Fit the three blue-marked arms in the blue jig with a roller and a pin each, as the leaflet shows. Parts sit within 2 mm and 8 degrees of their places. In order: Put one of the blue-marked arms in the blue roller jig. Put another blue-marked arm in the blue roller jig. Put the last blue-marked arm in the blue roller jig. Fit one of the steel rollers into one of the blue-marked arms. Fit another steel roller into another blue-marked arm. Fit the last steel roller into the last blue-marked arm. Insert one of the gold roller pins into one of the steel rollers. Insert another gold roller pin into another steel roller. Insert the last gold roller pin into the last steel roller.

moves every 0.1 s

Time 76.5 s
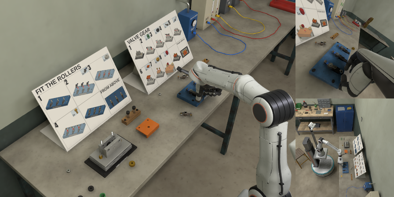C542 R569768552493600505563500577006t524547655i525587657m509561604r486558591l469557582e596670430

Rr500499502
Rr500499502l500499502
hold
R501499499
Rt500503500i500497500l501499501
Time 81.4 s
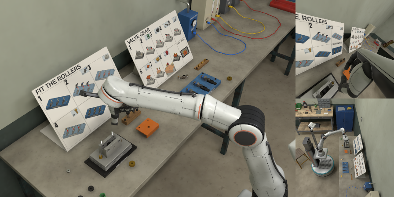C542 R469730478492600503521499598012t524543654i525591657m509562605r486557594l470555585e572674414

R459508468499494501500
R458510467499494501500
R460511468500494501500
R460514468500494501500
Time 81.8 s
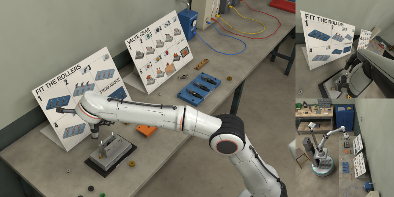C542 R451734464493600502513499599012t524543654i525591657m509562605r486557594l470555585e558681412

R460517469499495501500
R462520472499495502500
R462523473500494502500
R464527475500494501500
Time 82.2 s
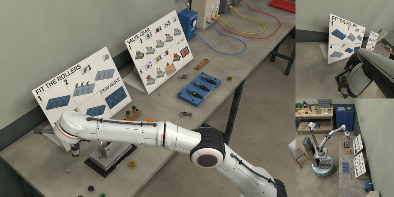C542 R433743451492600501505499600012t524543654i525591657m509562605r486557594l470555585e544693409

R467533478500494501500
R472540485499494502500
R478544491499495502500
R488540498500495502500
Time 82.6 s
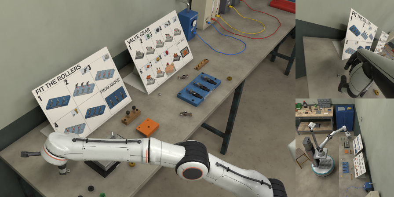C542 R420760443493600500497500600012t524543654i525591657m509562605r486557594l470555585e534704406

R496532503500496502500
R501520505500497502500
R502512505500497501500
R502505503
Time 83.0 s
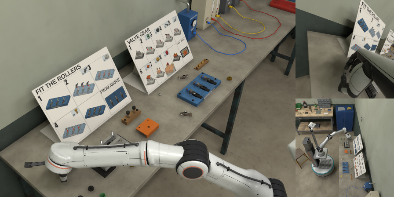C542 R419771444492600500491499600012t524543654i525591657m509562605r486557594l470555585e536703407

R502502502
hold
hold
R501499500500499500500
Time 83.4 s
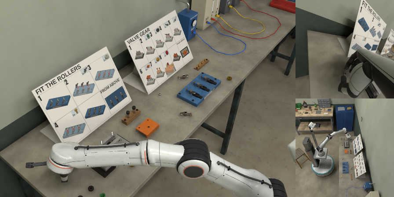C542 R419772445491600500491500600012t524543654i525591657m509562605r486557594l470555585e536702407

hold
hold
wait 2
R502498501
R503498501
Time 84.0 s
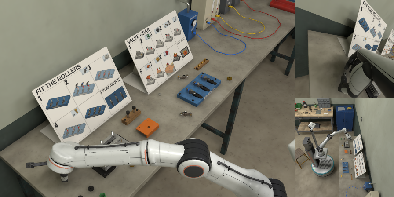C542 R419772445492600500490499599012t524543654i525591657m509562605r486557594l470555585e536702407

hold
hold
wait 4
R503499502t500501500i500499499
R504499504t500502500i500497499m500500497r500501497l501500498
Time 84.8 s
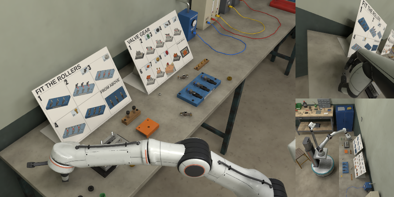C542 R420772446492600500490499599012t524543654i525590656m509562605r486557594l470555585e537701408

R504500505t500501500i500499500m500500501r500501500l501500500
R504502505t500502499i500498499m500500498r500501498l500500498
R503504503m500500497r500501497l500501497
R502504501m500500495r500500496l500500496
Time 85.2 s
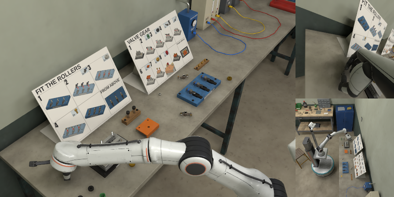C542 R420774447492600500490500599008t524545654i525588655m509562602r486558590l470556581e537700408

R502504500t500500501i500499501m500500503r500499503l500500502
R501504500t500500501i500499500m500500503r500499503
R501503500t500501500i500499500m500501500r500501500l501500500
R501502500t500501500i500499500m500501502r500500501l501500501
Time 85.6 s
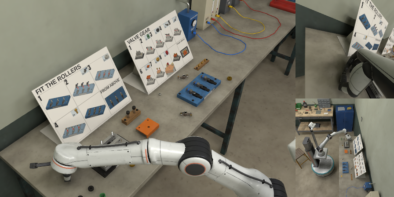C542 R420776447492600500490500599008t525546654i525588656m509562602r486557592l470556583e537701408

Ri500500501
R502499500m500500503
Rl500500501
hold
Rt500502500i500497500
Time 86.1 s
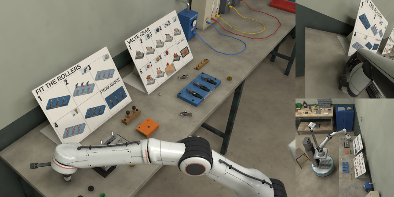C542 R420776447492600500490500599008t525546654i525588657m509562605r486557594l470556585e537701408

Rt500504500i500495500
Rt500504500i501494500
Rt500503500i501494499
Rt500503500i501494499
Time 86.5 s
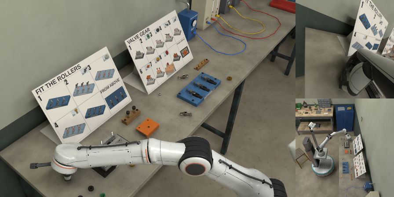C542 R420776447492600500490500599000t525550655i526582657m509562605r486557594l470556585e537701408

Ri500495500
Rt500500499i500499499
Rt500502498i500497498m500500496r500501497l500500497
Rr500500496l501500496
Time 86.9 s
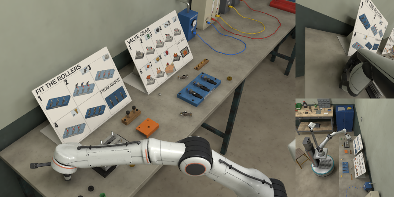C542 R420776447492600500490500599000t525550654i526580656m509562603r486557592l470556583e537701408

Rt500504499i500496499m500500495r500500496
Rm500500495r500500496l501501496
Rt500502500i500498500r500500496
Rt500503499i500497499m500500496r499501496l500501497
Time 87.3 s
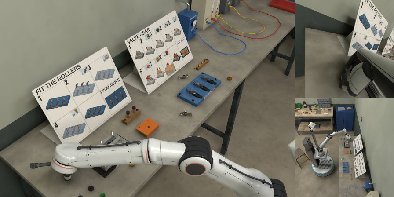C542 R420776447492600500490500599000t524550654i526580657m509562597r486557587l470557578e537701408

Rm500500496r499501497l500501497
Ri501496498r499501497
R501498500t501504499m500501496r500501497l500501497
R501495500m500501497r500501497l500501497
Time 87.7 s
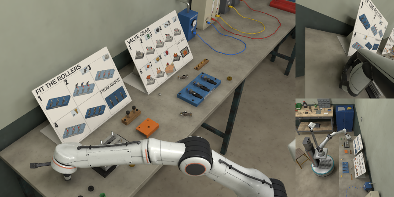C542 R420775447492600500490500599000t525550655i526580657m509563593r486558583l469558575e537701408

R501490500t500503499i500497499r500502498
R502484500500501501500t500502499i500498499m500500501r500502500l501500501
R504477502500502501500m500499503r500501502l501499502
R505474503500503500500m500499504r500500503l501499503
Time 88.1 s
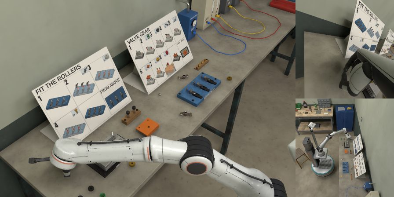C542 R421768448491600500492499600000t525550655i526580657m509562594r486560583l470558575e538699408

R504481502
hold
hold
hold
Rl500500501
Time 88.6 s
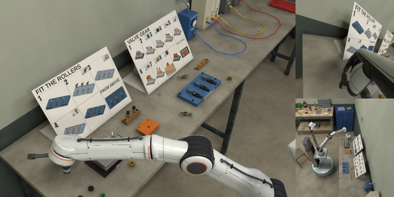C542 R422765448491600500493499600000t525550655i526580657m509562595r486559585l470557577e538699408

R507488505500501500500m500500501r500499501
R516470512500504500500
R525459518499505500500
R531460522499505500500
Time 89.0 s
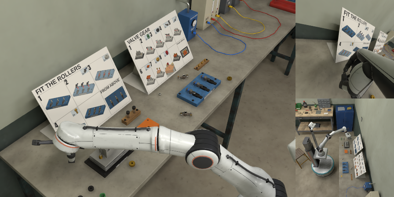C542 R429752454491600500499500600000t525550655i526580657m509562596r486558586l469557578e543694410

R534467526500505500500
R537471528500505499500t500503498m500501499r499501499l501500499
R539475529500505499500i500497498m500501498r499501498l501500498
R540479530501505499500t500504498i501496498m500501497r500501497l501501497
